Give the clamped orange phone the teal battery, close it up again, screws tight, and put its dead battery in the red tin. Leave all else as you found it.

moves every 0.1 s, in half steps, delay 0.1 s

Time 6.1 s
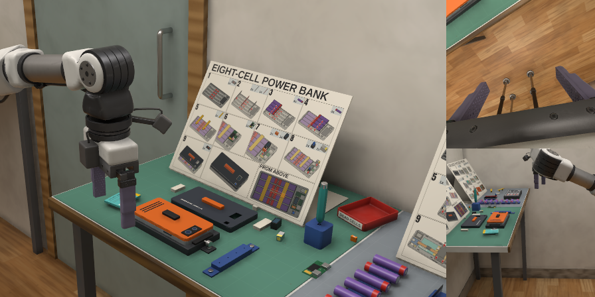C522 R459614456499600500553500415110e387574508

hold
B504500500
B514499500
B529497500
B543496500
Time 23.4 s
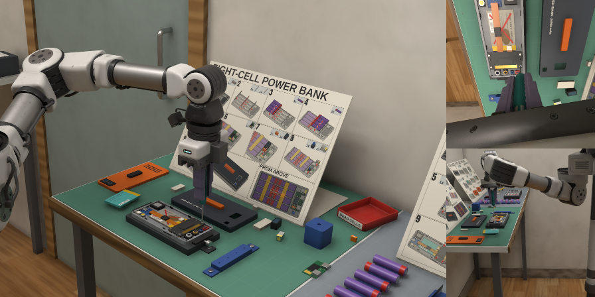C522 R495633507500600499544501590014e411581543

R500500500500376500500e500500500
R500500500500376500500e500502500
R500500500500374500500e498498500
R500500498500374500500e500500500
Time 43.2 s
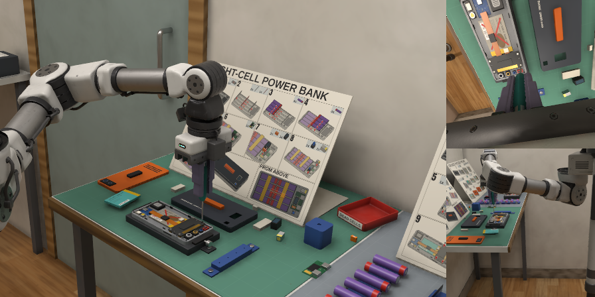C522 R495631507499600499578501563014e414589545

R500500500500626500500e498504502
R500500502500624500500e502502500
R500500500500624500500e498498500
R500498500500624500500e500500500
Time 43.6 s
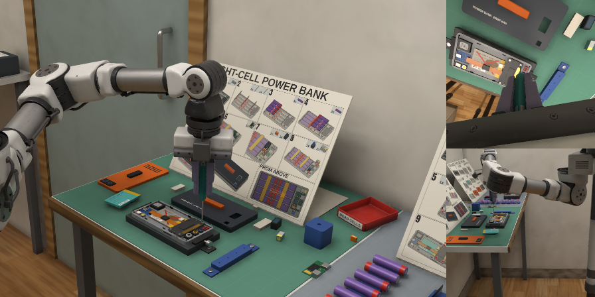C522 R494631507499600499598500481014e414589545

R500498500500626500500e498492498
R500500500500626500500
R500500500502624500500e504508502
R500500500500598500500
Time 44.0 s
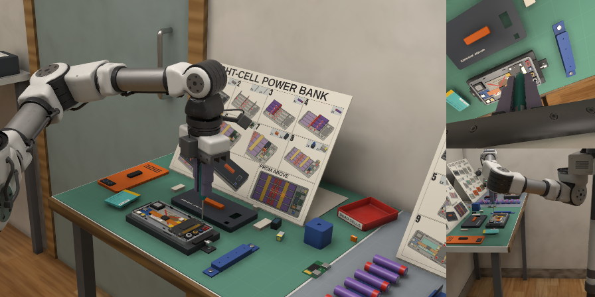C522 R494631507499600499548499413014e414589545

R500498500500552500500
R500500500500516500500
hold
hold
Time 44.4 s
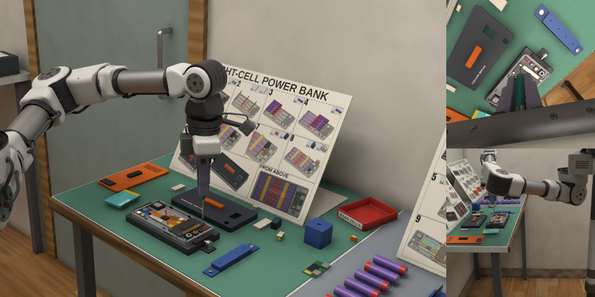C522 R494630507499600499516499401014e415591545

R500506500500504500500
R500510500500508500500
R500512500
R500510500500498500500
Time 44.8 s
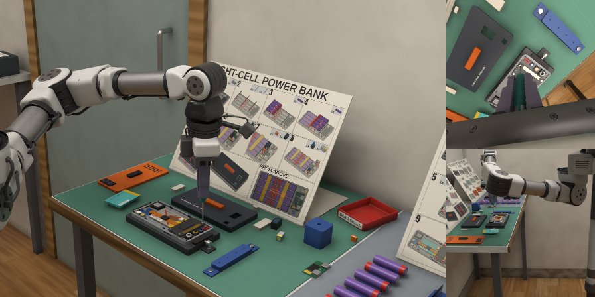C522 R494632507499600499513500401014e415592546

R500506500500476500500
R500504500500452500500
R500502500500420500500e488470494
R500502500500394500500
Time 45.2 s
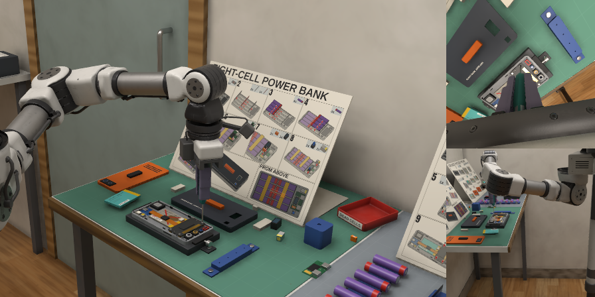C522 R494633507499600500534500406014e414591545

R500502500500380500500
R500502500500380500500
R500502500500380500500
R500502500500378500500e496484496
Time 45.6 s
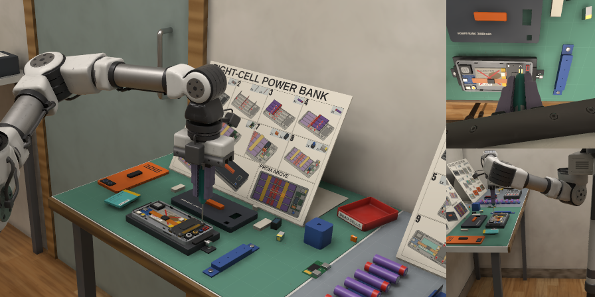C522 R494633507500600500592500461014e412583543

R500502500500378500500e498492498
R500502500498380500500e502506502
R500502500498380500500e498500500
R500502500500378500500e502508502
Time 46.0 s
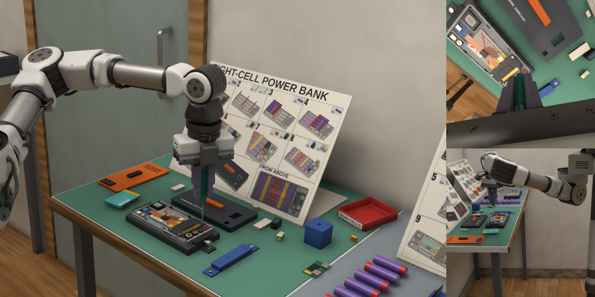C522 R494633507500600499590500543014e411580542

R500502500500378500500e500496498
R500502500500380500500e502506502
R500502500500380500500e500500500
R500502500500378500500e502508502
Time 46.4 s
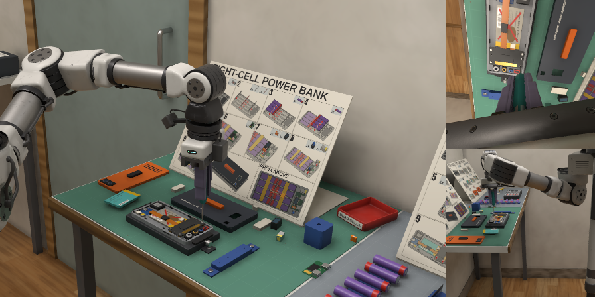C522 R494633507500600500527500596014e411580542

R500502500498378500500e500500500
R500502500498378500500e502506502
R500502500500380500500e500498500
R500502498500380502500e502506502
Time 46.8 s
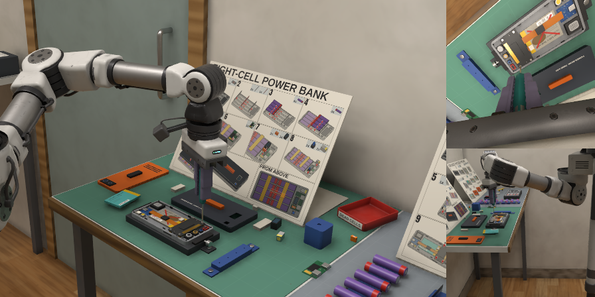C522 R494633507500600499445501584014e411580543

R500502498500380502500e498492498
R500502500498378500500e500502500
R498502498500378500500e498496500
R500502498500378500500e502508504
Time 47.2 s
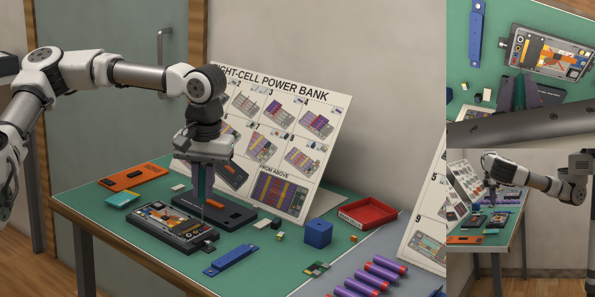C522 R494632507500600500401500514014e411580542

R500502498498380500500e500496498
R500502500498388500500
R500498500
R500494498500494502500
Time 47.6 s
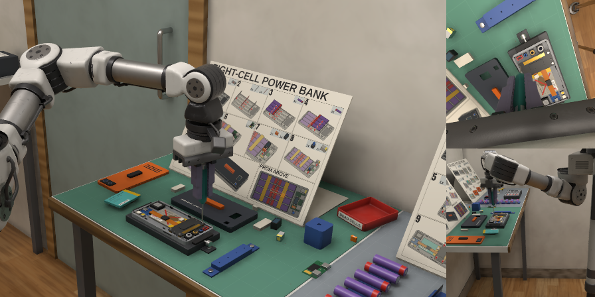C522 R494632507500600500420500440014e411578542

R500492498500558500500
R500492500498600500500e509542516
R500494502500620500500e511546516
R502498502500624500500e510532510
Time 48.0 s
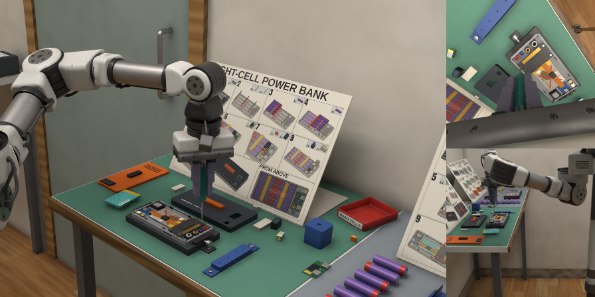C522 R494631507500600499402499480014e411581543

R500500500500624500500
R500498500500624500500
R500498500500624500500e506518504
R500500500500624500500e502508502
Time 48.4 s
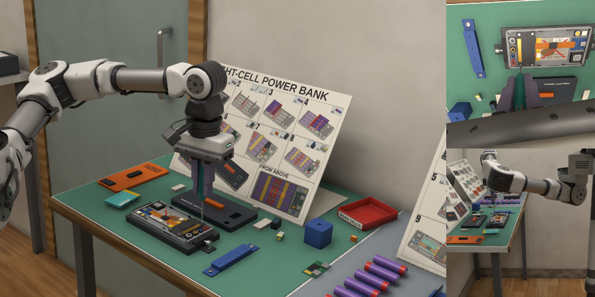C522 R494631507499600499422500562014e413588545

R500498500500624498500e500502500
R500500500500624498500e500500500
R500500500500626500500
R500500500500626500500e500494498
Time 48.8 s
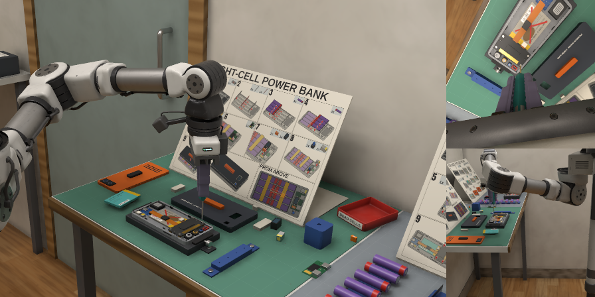C522 R494631507500600499497501600014e414589545

R500500500500624500500
R500498500500624500500e496488498
R500498498500624500500
R500498500500624500500e498492498
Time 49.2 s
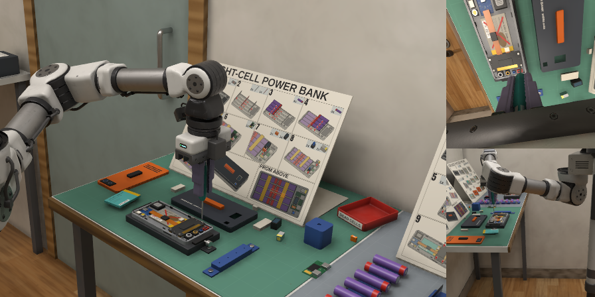C522 R494631507499600499575501567014e414589545

R500500500500626500500e502504500
R500500500500626500500e498494498
R500500500500626500500e500500500
R500500500500624500500e502502500
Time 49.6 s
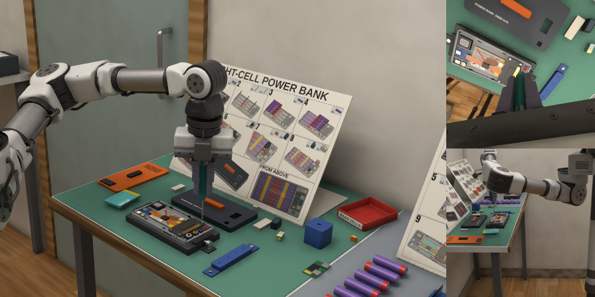C522 R494631507499600499599501485014e414589545

R500498500500624500500e500498500
R500500500500616500500
R500498500500576500500
R500500500500532500500
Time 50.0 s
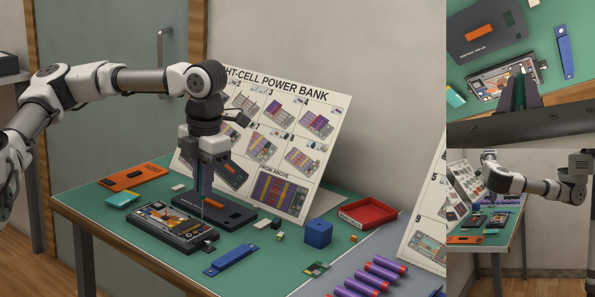C522 R494630507499600499557500418014e414589545

hold
hold
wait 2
R500506500500506500500
R500512500500510500500
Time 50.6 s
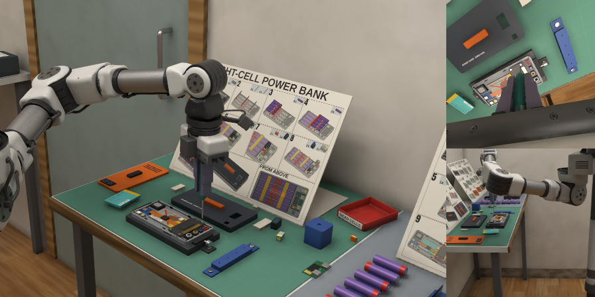C522 R494630507499600499552500414014e415591545

R500514500500508500500
R500510500500500500500
R500504500500478500500
R500502500500452500500
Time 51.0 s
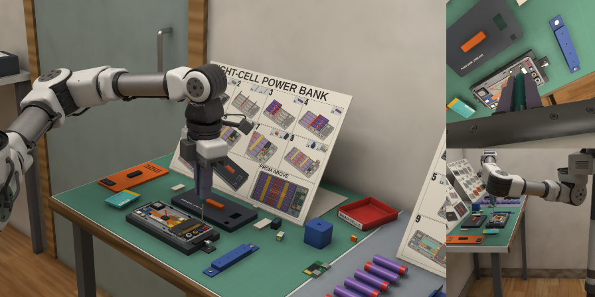C522 R494633507499600499548500412014e415592546

R500502500500420500500
R500502500500396500500
R500502500500384500500e487454487
R500502500500382500500
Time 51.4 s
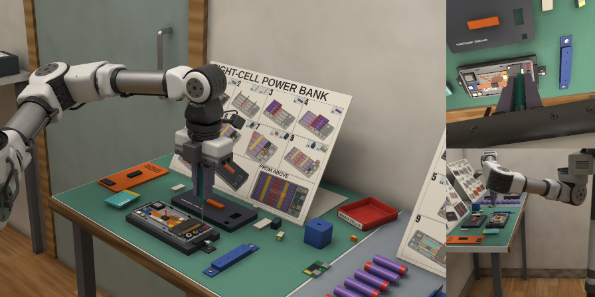C522 R494633507500600499584500446014e413588545

R500502500500382500500e491462488
R500502500500382500500e498492498
R500502500500382500500
R500502500498382500500e502502500
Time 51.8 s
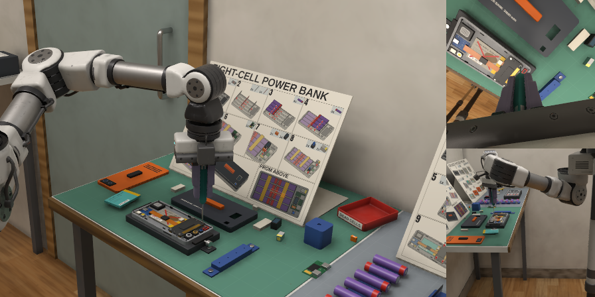C522 R494632507500600500597500525014e411581543

R500502500498382500500e500496498
R500502500500384502500e504510504
R500502500500384502500e500498500
R500502500500382500500e502512504
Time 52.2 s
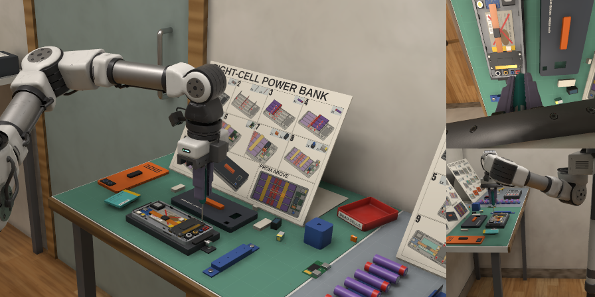C522 R494632507500600499547501588014e411580543

R500502500500382500500
R500502500500382500500e500500500
R500502500500382500500e500498500
R500502500500382500500e498508504
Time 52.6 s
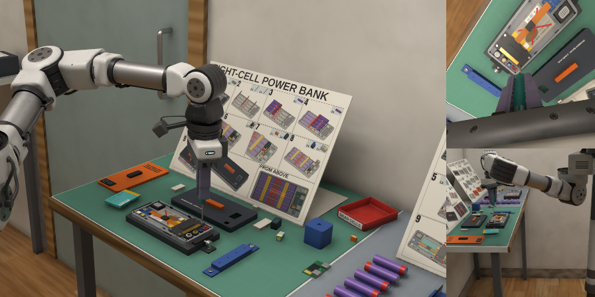C522 R494632507500600499467500595014e411580542

R500502500500382500500e500500500
R500502500500390500500e500500500
R500502500500428500500
R500502500500470500500
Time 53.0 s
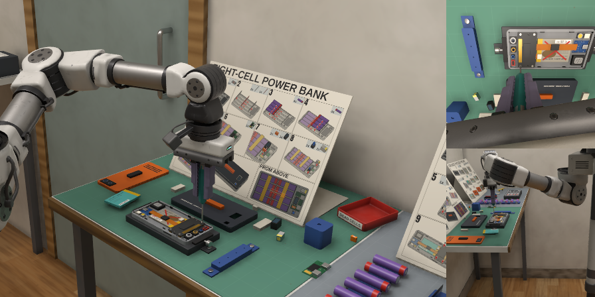C522 R494632507500600500409500542014e411580542

hold
hold
R500500500500510500500
R500496500500518500500
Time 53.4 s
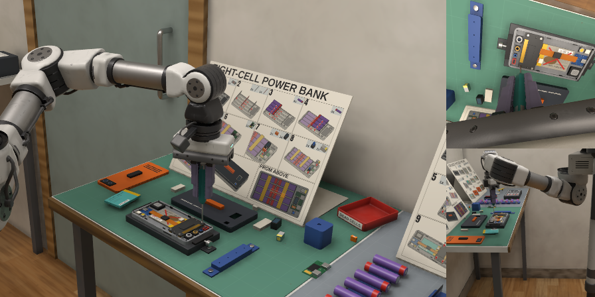C522 R494632507500600500404500529014e411579542

R500490500500516500500
R500486500500516500500
R498490502500546500500e504524508
R496496504500586500500e507540512
